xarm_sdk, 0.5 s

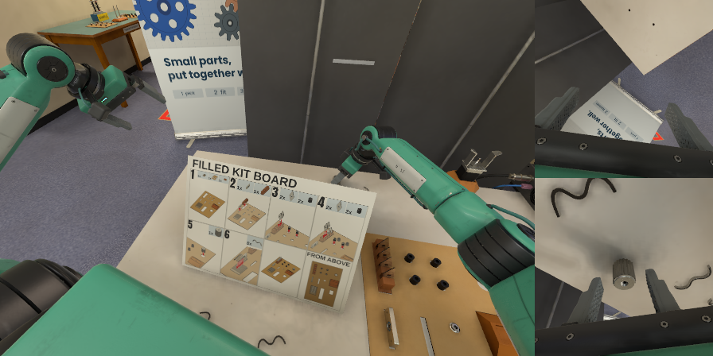R 771 51 819, 9 33 -94, -96 28 1, 55. L 490 550 1095, 65 -6 -76, -53 67 -51, 110. Base. Camera 130 37 1386, 65 30 -70, 42 -91 0
right.set_servo_cartesian([770.7, 50.6, 819.0, 179.7, 20.2, -106.6])
right.set_gripper_position(422)
left.set_servo_cartesian([490.0, 550.0, 1095.2, -146.0, 23.8, -126.2])
left.set_gripper_position(850)
base.move(0.0, 0.0, 0.0)

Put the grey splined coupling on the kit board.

right.set_servo_cartesian([771.9, 54.7, 807.4, 179.7, 20.2, -106.6])
left.set_servo_cartesian([490.0, 549.8, 1095.3, -146.0, 23.8, -126.2])
base.move(0.2, -0.1, 0.0)
